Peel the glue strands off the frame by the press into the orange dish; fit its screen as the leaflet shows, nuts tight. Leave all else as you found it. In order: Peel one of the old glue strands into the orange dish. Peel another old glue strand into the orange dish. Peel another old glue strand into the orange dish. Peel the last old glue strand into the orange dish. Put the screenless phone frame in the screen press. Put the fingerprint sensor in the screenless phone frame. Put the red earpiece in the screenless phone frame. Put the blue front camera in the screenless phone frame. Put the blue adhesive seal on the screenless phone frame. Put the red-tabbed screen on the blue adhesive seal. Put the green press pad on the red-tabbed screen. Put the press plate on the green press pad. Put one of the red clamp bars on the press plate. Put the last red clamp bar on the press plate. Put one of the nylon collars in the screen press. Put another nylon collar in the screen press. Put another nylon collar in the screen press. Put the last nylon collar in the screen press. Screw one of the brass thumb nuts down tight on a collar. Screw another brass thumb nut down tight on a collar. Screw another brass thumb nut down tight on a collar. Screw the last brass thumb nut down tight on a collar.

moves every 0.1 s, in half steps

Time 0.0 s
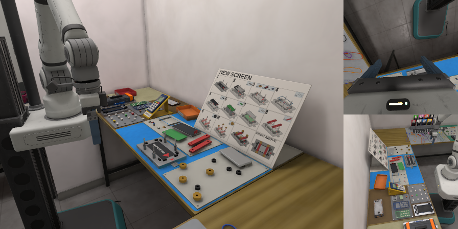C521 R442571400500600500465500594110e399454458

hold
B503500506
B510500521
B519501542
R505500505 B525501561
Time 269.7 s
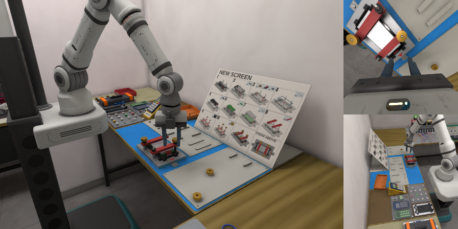C521 R500602433500600500600500495039e447473463

R589516438498460498500
R589516438498460498500
R589516440500460500500
R582516445500458500500
R572516453500462498500
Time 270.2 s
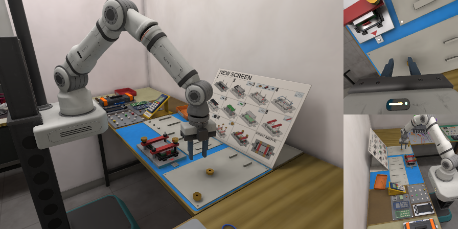C521 R522606418499600501595500530039e459490455

R552520465498474498500
R535522476
R516516489
R507506497500500500500
hold
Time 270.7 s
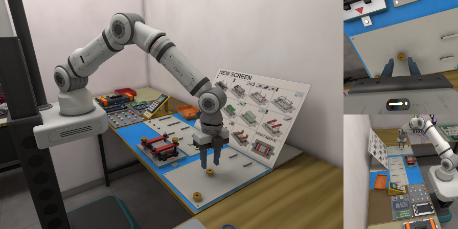C521 R530610412500600500591500541039e464499452

hold
hold
R500514502
R502530502
R502542502
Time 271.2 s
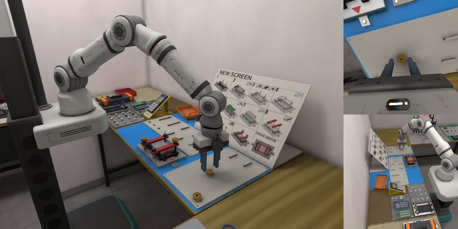C521 R530614413500600500591500541039e465501452

R502536500
R500522500
hold
hold
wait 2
R500498500500500498479
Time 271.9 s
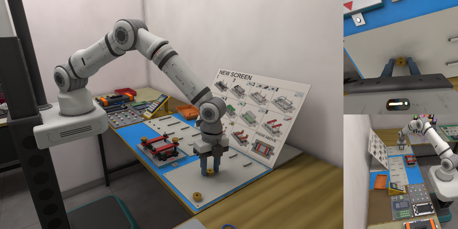C521 R530618413500600500591500541039e466504451

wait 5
R500500500500500500492
hold
hold
hold
hold
R496482501
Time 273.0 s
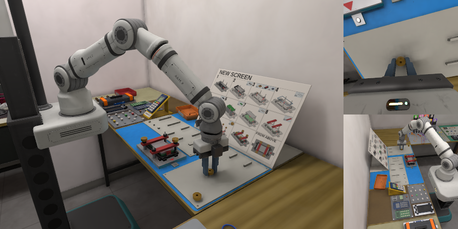C521 R530618413501600500591499541026e466504451

R491464504500498500500
R476454510500488500500
R460458519500478500500
R442466527500470502500
R428472535500464502500
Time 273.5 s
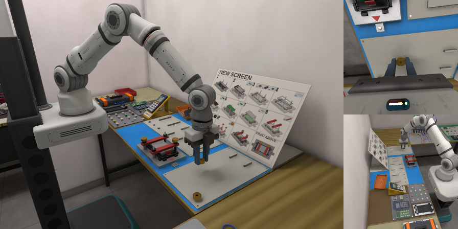C521 R521608417501600500584500555026e460492454

R424478536500462500500
R424478536500462500500
R424478536500462500500
R422476536500462502500
R422476536500462502500
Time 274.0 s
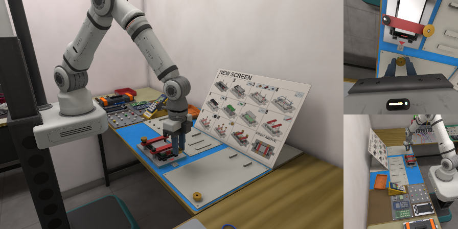C521 R502603426501600499561500579026e449477460

R424476536500462500500
R426478537502462500500
R428480535502462500500
R435486530500464502500
R446494524500468502500
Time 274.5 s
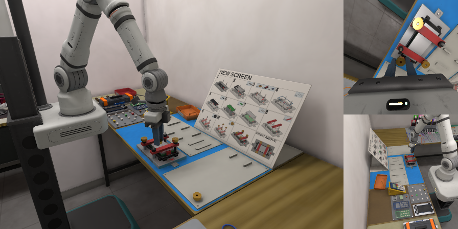C521 R484598435501600500533500594026e438466465

R462508517500480502500
R475518512
R489518506
hold
hold
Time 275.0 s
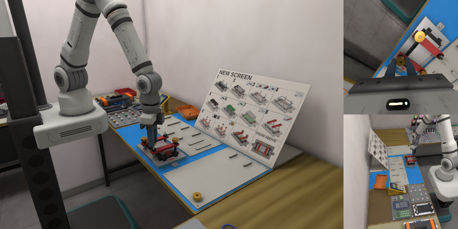C521 R480601437500600500527500596026e437465466

hold
R500500500
R500504500500500498500
R500508500
R500510500
R500510500
R500508500
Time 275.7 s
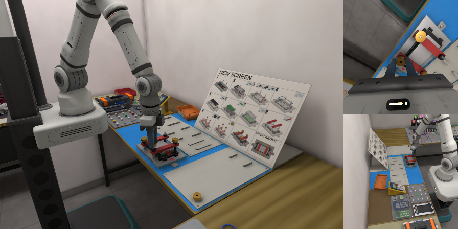C521 R480603437501600500527500596026e438466465

R500508500
R500508500
R500508500
hold
hold
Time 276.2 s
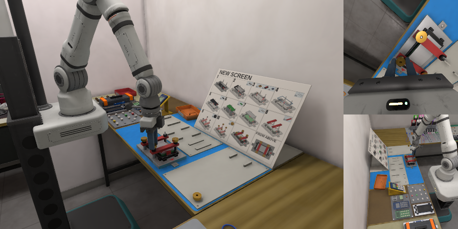C521 R480604437501600500527500596026e438467464

R500500500
hold
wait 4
R500500500500542500490
R500500500500586500500
R500500500500612500500
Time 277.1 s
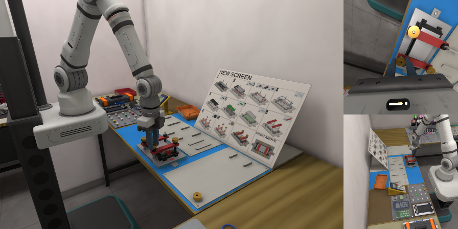C521 R480604437501600500560500580026e438467464

R500500500502618500500
R500500500502620500500
R500500500502622500500
R500500500502622500500
R500500500502622500500
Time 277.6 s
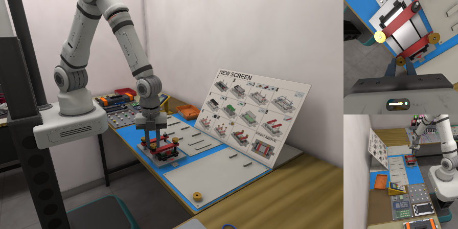C521 R480604437501600500599499490026e438467464

R500500500502622500500
R500500500500622500500
R502500500500622500500
R502500500502622500500
R502500500502622500500
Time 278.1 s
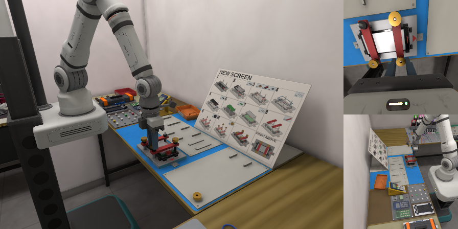C521 R480604437501600500541499409026e438467464

R502500500502622500500
R502500500502618500500
R502500500502606500510
R502500500502568500505
R502500500502530500500
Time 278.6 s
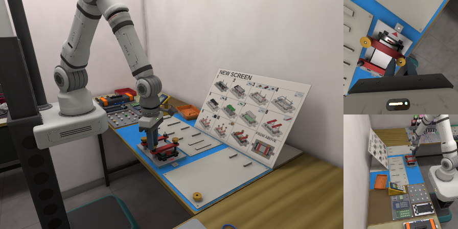C521 R480604437501600500462500408033e438467464

hold
R500500500500500500500
hold
hold
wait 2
R500500500500454500500
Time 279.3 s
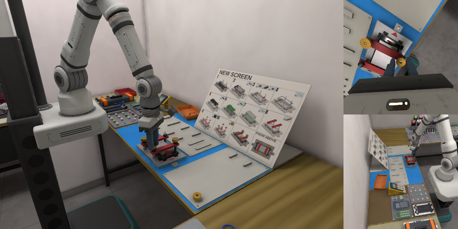C521 R480604437501600500461500408031e439467464

R500500500500406500500
R500500500500380500500
R500500500500378500500
R500500500500378500500
R500500500500378500500
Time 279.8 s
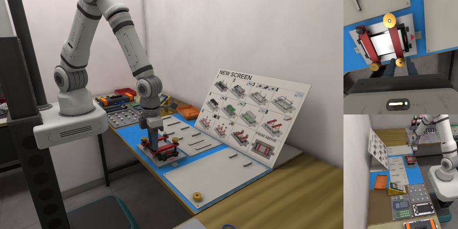C521 R480604437500600500550500413031e439467464

R500500500500378500500
R500500500500378498500
R500500500500378498500
R498498500500378500500
R498498500498378500500
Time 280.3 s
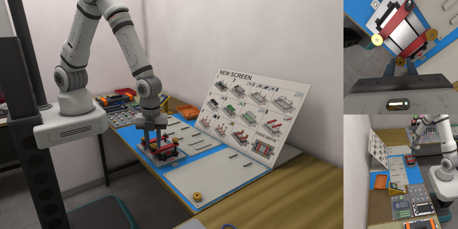C521 R480604437501600500600499499031e439467464

R500500500498378500500
R500500500500378500500
R500500500500378500500
R500500500500378500500
R500500500500378500500
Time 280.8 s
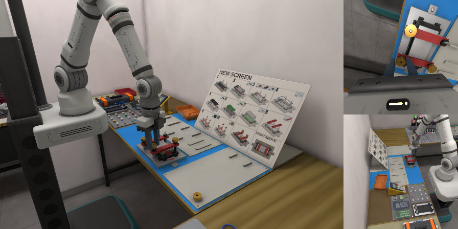C521 R480604437501600500551499586031e438467464

R500500500500378500500
R500500500498378500500
R500500500498378500500
R500500500500378500500
R500500500500378500500
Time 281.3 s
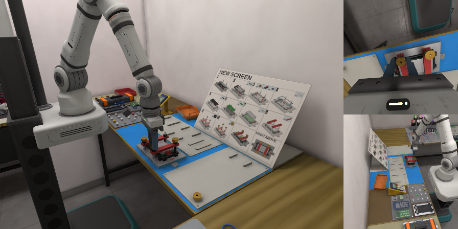C521 R480604437501600500451500587031e439467464

R500500500500378500500
R500498500500378500500
R500498500500378500500
R500500500500378498500
R500500500500378498500
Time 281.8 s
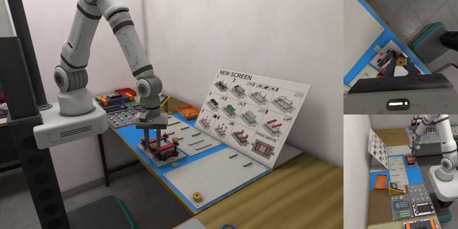C521 R480604437501600500400501501031e439467464

R500500500498378500500
R500500500498386500500
R500500500500424500500
hold
hold
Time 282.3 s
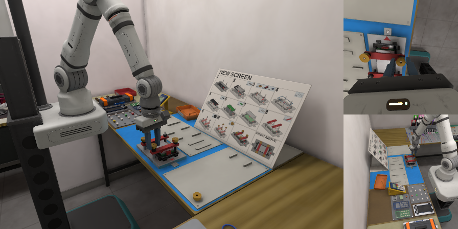C521 R480604437501600500427500432031e439467464

hold
R500500500500546500487
R500500500500592500500
R500500500500620500500
R500500500500622500500
